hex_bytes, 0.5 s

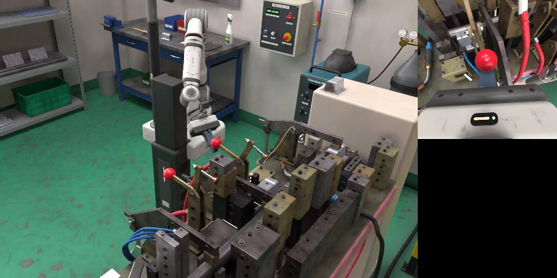R 33 728 1155, 43 65 -63, -83 0 -56, 0. Base. Camera 1933, 1 51 86, 100 -2 0

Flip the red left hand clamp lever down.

A847AA6C67F97A37FFFFF800800800
